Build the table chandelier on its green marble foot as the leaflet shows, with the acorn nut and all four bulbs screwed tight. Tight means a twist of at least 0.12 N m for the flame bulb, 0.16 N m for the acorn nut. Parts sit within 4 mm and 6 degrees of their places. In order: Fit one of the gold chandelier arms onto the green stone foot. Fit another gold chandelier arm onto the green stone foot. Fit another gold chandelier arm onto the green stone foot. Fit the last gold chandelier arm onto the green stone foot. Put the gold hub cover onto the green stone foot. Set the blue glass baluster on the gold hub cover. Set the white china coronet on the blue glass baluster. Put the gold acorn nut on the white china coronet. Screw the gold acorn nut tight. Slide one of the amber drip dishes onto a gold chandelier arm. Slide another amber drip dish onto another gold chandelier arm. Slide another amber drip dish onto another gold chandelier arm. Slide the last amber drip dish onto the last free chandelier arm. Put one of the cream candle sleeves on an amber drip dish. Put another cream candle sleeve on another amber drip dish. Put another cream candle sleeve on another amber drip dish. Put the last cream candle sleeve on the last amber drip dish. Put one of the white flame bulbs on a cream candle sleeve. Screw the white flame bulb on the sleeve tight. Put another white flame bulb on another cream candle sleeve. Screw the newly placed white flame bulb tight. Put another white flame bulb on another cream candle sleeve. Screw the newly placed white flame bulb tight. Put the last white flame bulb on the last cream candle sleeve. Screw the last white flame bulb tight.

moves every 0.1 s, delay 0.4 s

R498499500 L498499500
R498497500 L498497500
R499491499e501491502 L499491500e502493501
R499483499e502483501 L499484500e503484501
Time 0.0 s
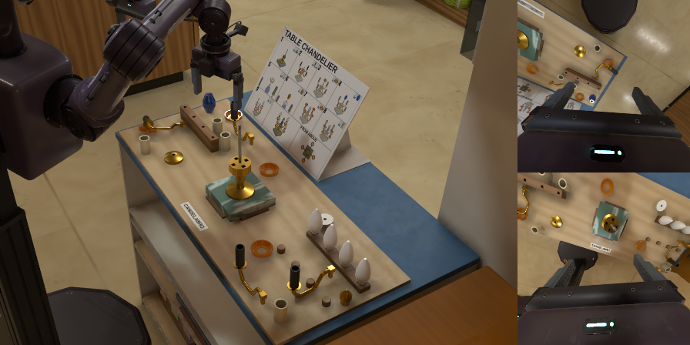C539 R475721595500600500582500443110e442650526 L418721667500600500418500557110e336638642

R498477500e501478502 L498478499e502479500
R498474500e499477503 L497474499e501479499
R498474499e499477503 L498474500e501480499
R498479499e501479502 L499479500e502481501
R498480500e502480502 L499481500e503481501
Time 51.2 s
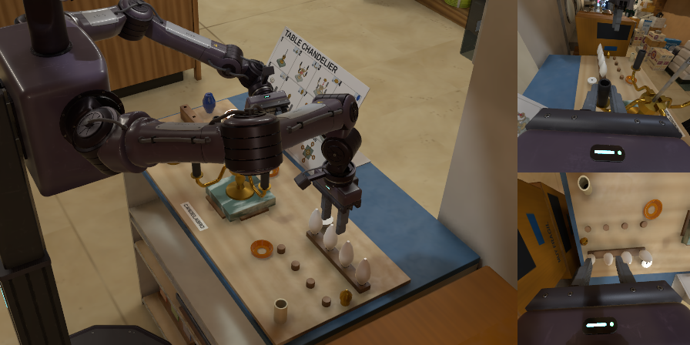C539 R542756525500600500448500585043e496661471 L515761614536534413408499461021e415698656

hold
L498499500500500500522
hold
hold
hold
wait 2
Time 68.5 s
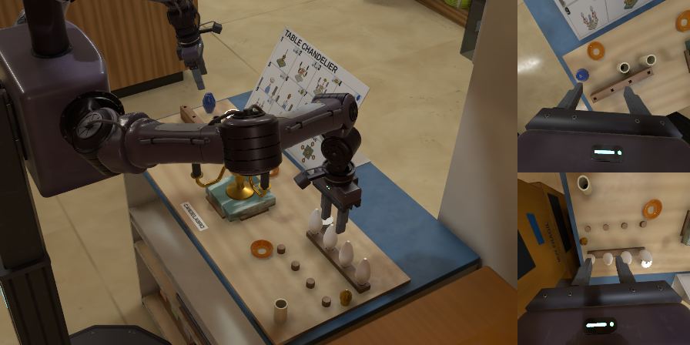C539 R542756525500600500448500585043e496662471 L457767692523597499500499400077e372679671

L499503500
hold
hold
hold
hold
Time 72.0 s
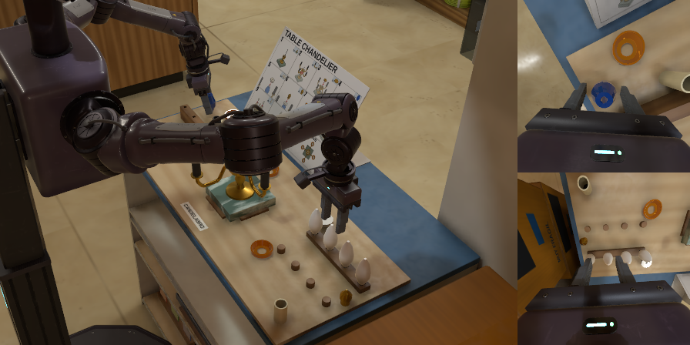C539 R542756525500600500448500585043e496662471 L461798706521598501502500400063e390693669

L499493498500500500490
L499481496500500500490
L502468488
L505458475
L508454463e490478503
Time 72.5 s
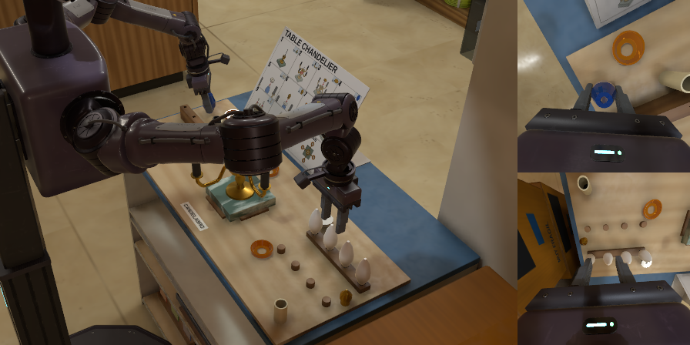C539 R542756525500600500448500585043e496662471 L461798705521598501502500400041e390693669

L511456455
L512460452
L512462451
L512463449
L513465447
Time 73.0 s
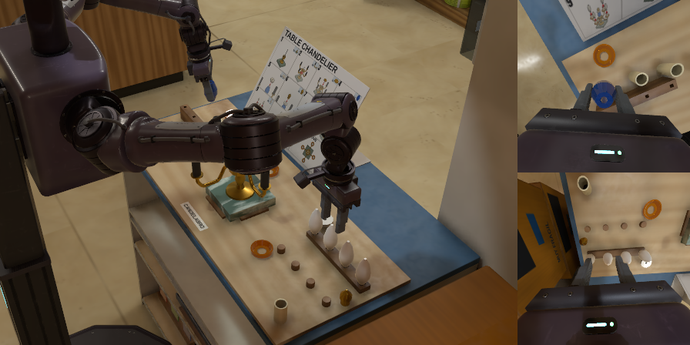C539 R542756525500600500448500585043e496662471 L464778693521598501502501400040e383684671

L513466447
L513467446e522483494
L513468446e527473490
L513470446e529467486
L512472445e531465481
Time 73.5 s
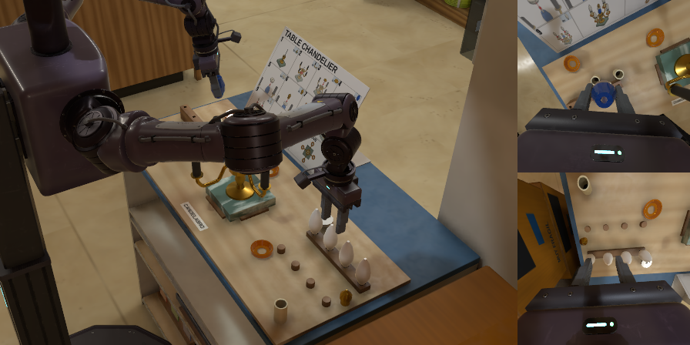C539 R542756525500600500448500585043e496661471 L472758665521598501502501400040e383677671

L512473445e532471479
L513474444e532472475
L513476443e533476472
L513480445e533484472
L512486447e532485469
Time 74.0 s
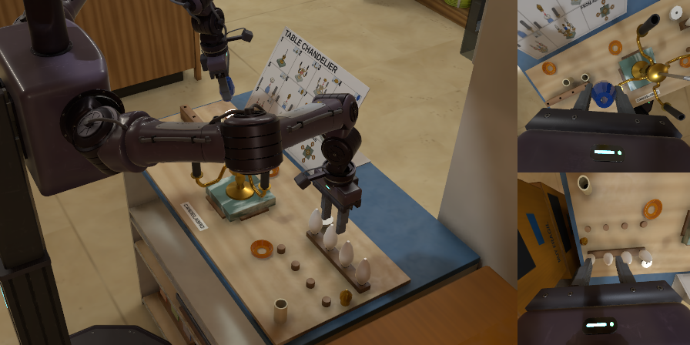C539 R542756525500600500448500585043e496661471 L480742635521598501502501400040e397662665

L509496457e525486471
L505506473
L502508488
hold
L498500501
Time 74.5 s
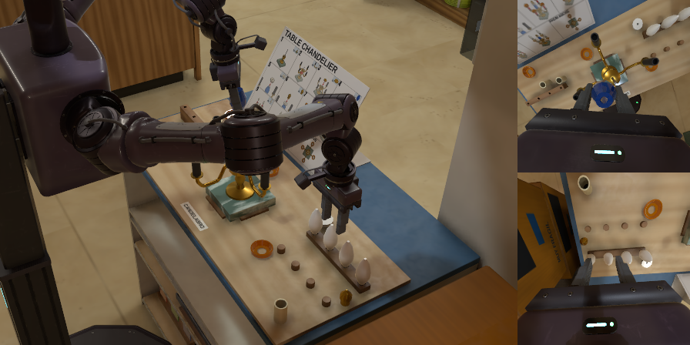C539 R542756525500600500448500585043e496661471 L488732605520598501502501400040e414650650

L498499500500499500500
hold
hold
L497502500
L495505501500500499500
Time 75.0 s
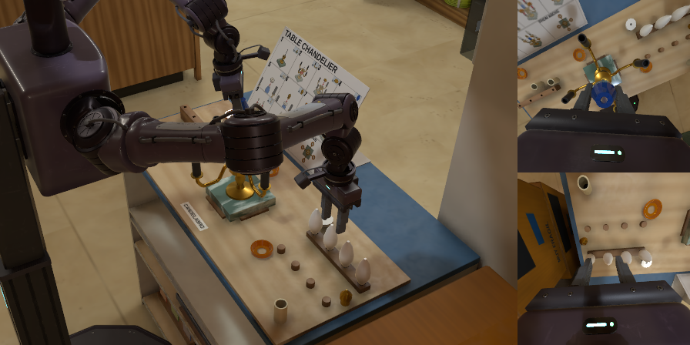C539 R542756525500600500448500585043e496661471 L489735600521598501502500400040e419649645

L496507501
L498508501
L498515500
L498522500
L499526500
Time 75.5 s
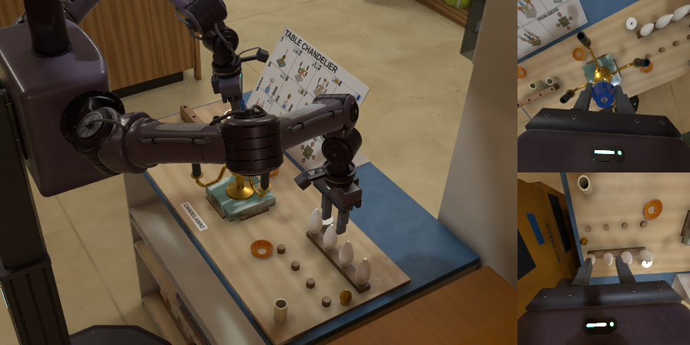C539 R542756525500600500448500585043e496661471 L489737599521598501503500400040e419650645

L499529501
L498530501
L498528500
L498521500e507509497
L498512500
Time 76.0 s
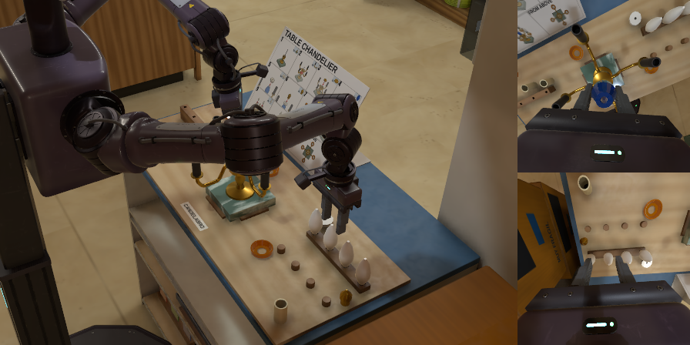C539 R542756525500600500448500585043e496661471 L489748599521598501503500400040e422655646

L499504500
hold
hold
hold
L498501501500500500522
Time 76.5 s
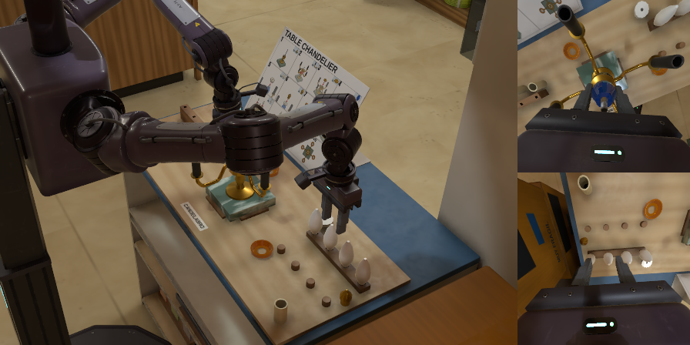C539 R542756525500600500448500585043e496661471 L489760599521598501503500400040e425661646

hold
hold
hold
hold
hold
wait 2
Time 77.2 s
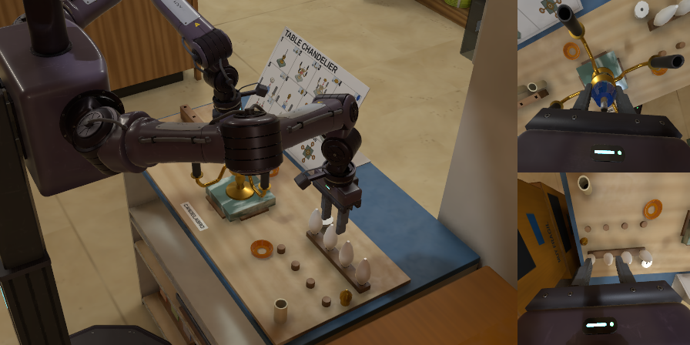C539 R542756525500600500448500585043e496661471 L489760599521598501503500400049e425661646

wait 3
L498500501
hold
L498499501
hold
R498497500500500500522 L498497500
R496488501500502500500 L496487500
R492476503500504500500 L493475502
R480464507500508500500 L484462509500500500500
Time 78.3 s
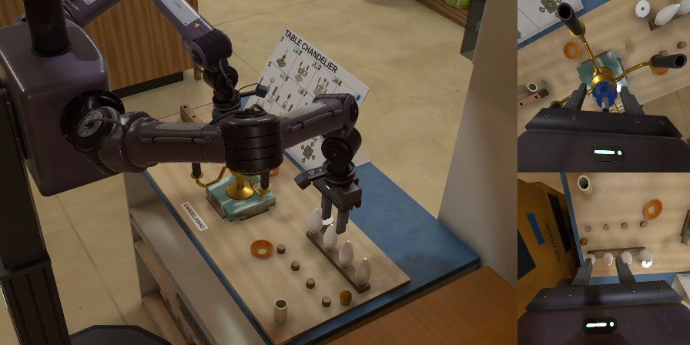C539 R542756525500600500448500585043e496661471 L489761600521598501503500400062e425661646

R467459512500512500500 L474456518500500502500
R457462520500516500500 L466461530
R452470526500520500500e494481505 L461472541500500503500
R451479533500525500500e496475515 L459484548500500505500e451495524
R454488538500530501500e500477524 L458492551499500506500e450501522
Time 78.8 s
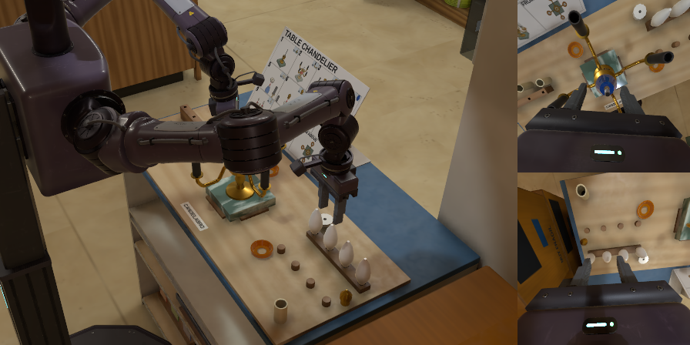C539 R540749526500600500452500588047e494659469 L487753600521598501503500400062e420656649

R466501542500532501500e507486534 L458498552499500506500e452507519
R481513544500533501500e514496542 L458502552500500506500
R501525543500536501500e518507546 L460507551500500506500
R518533540501539501500e518516547 L461511551500500506500
R530538534501539500500 L461515550501500505500
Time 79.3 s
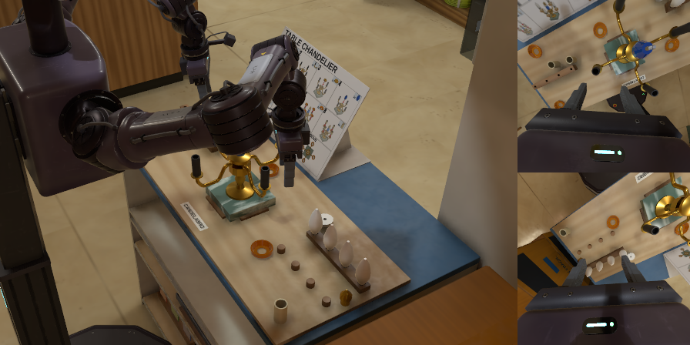C539 R513732542501600500495500600065e491649472 L464737623515599500503500400062e393651662

R537540528501538499500 L462518548501500504500
R539542521501536500500 L465523545501500504500
R540544517501532500500 L470528540
R539547513500526499500 L480527527501500502500
R536549510500522499500 L489522513
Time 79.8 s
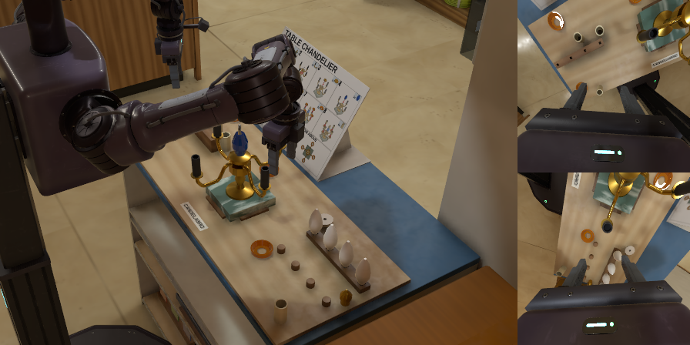C539 R516747564500600499561501579065e499653496 L442742652505600500503499400062e368660668

R530551506501517499500 L496512504
R523550503501513499500
R513539500501508499500
R505526499500505499500 L499498498500500500500
R502513498
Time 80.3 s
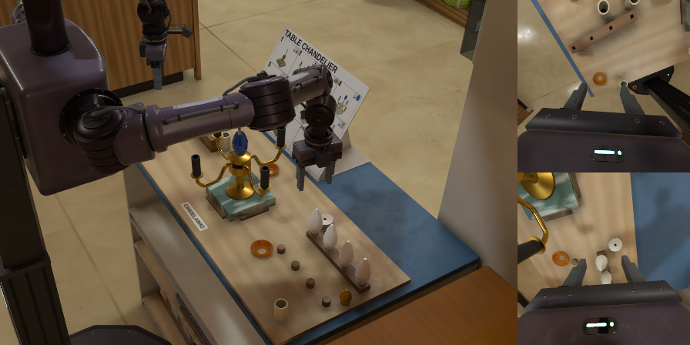C539 R537772575499600499594501534065e503672515 L428756670500600500502500400062e356670669

R500504498
R500500497501500499500
hold
R500499498
hold
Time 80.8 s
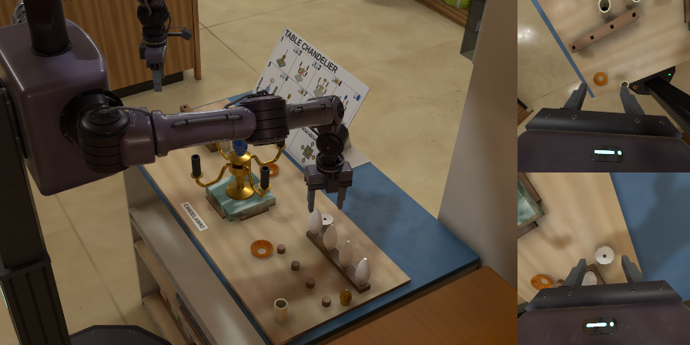C539 R543790577499600500598501519065e501687524 L428756670500600500502500400062e356671669

hold
R499499498 L499499498
R500499497 L500499497
hold
hold
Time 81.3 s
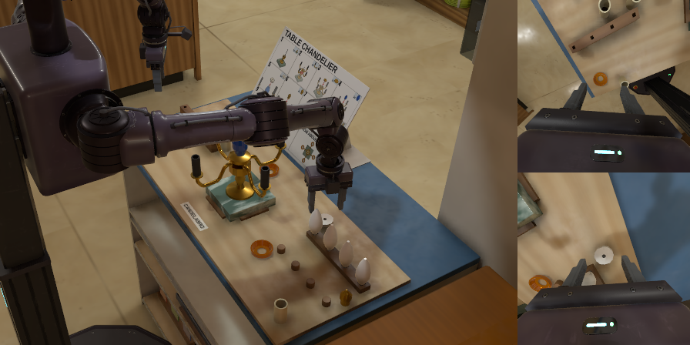C539 R544791577500600500598500519065e502687523 L428756670500600500502500400062e356671669

hold
hold
R499509497
R499518496
R499520497
R500517498
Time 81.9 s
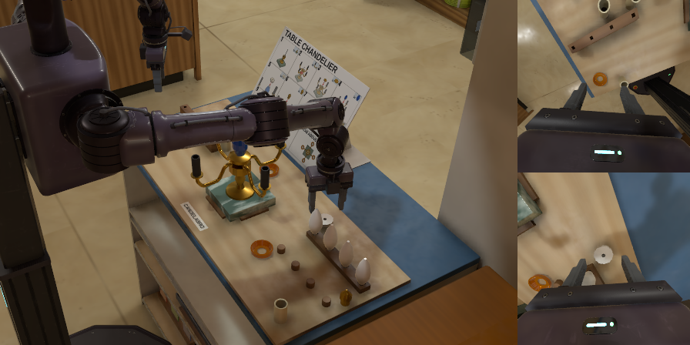C539 R544790576500600500598500519065e502687523 L428756670500600500502500400062e356671669

R499514498
R499511499
R499506499
hold
hold
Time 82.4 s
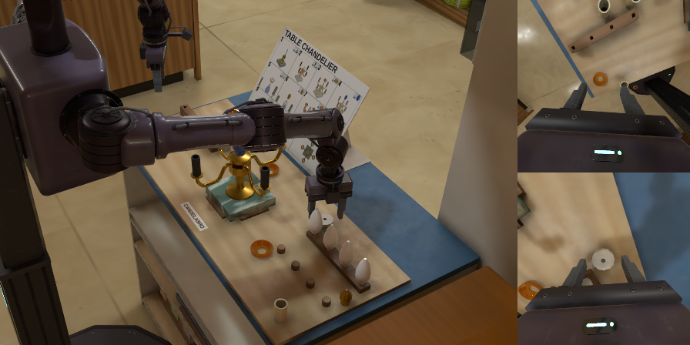C539 R544799576500600500598500519065e500692525 L428756670500600500502500400062e356671669

R499499498499500500460
R499499498499500500460
R498499498500500500460
hold
hold
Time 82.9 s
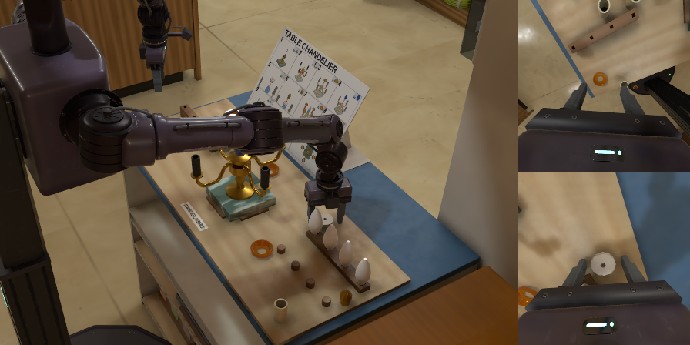C539 R544802576500600500598500520065e499695527 L428756670500600500502500400062e356671669

R499499498500500500460
R499499499500500500460
R498499499500500500490
R499499498501500500490
R499499498501500500490
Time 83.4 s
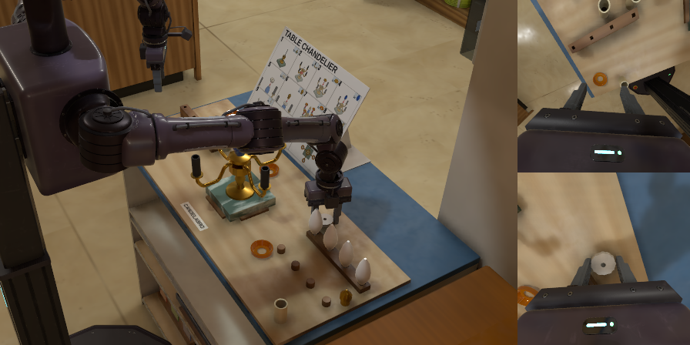C539 R544802576500600500598500519045e499695527 L428756670500600500503500400062e356671669

hold
hold
hold
hold
hold
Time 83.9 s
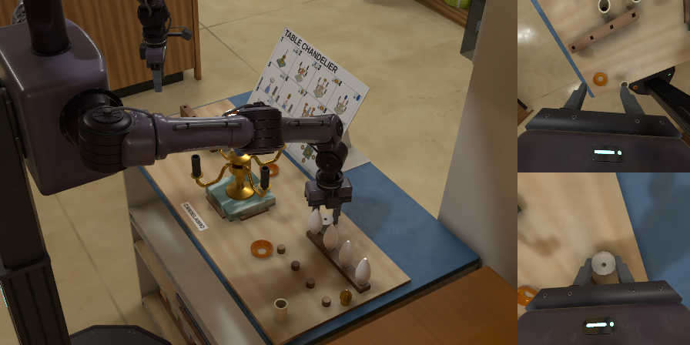C539 R544802576500600500598500519041e499695527 L428756670500600500502500400062e356671669

R499499498500500500510
hold
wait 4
R499500498500507500500
R499500498500519500500
R499499498500525500500
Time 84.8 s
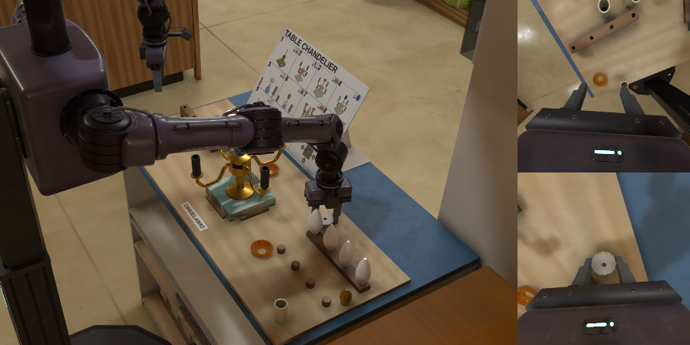C539 R544802576500600500598500520051e499695527 L428756670500600500502500400062e356671669

R499499498500524500500
R498499498500517500500
R499499498
hold
hold
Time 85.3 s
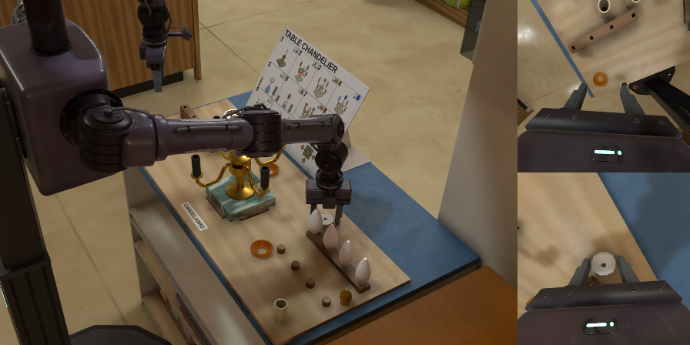C539 R544802576500600500600500501051e499697527 L428756670500600500502500400062e356671669

R498499498500500500460
R498499498500500500460
R499499498500500500460
R499499498500500500460
R498499498500500500490
R498499498500500500490
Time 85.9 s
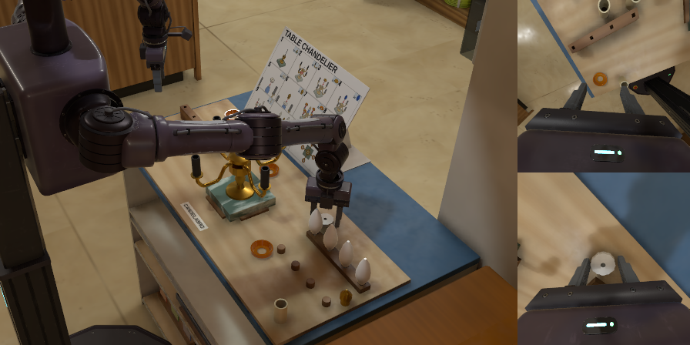C539 R544802576500600500598500481051e499698527 L428756670500600500502500400062e356671669

R499499498500500500490
hold
hold
hold
hold
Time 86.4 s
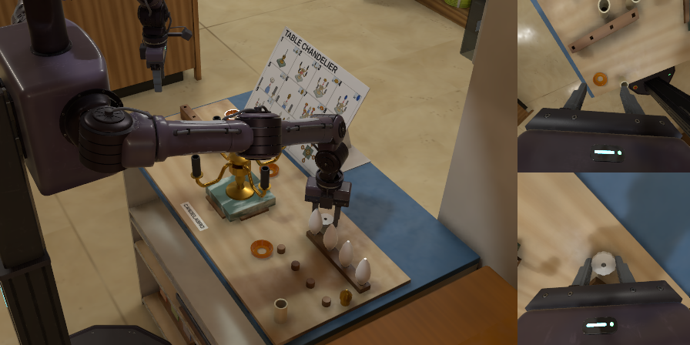C539 R544802576500600499598500481042e499698527 L428756670500600500502500400062e356671669

hold
hold
hold
R498499497
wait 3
R499488498
R497475499
R491462501
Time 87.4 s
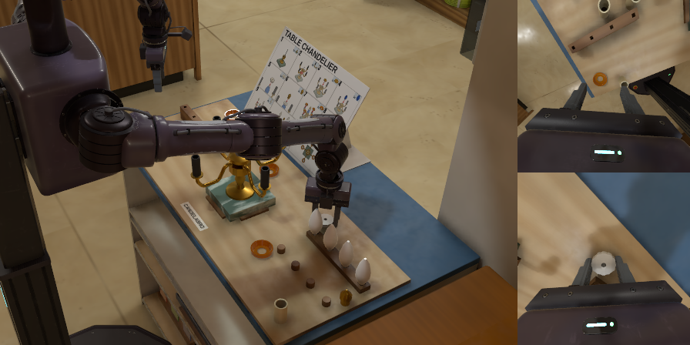C539 R544802575500600499598500481042e499698526 L428756670500600500502500400062e356671669

R483454504
R476449508501499500500
R470449512e503469491
R466450514e499463499
R463452514500499500500e496462504
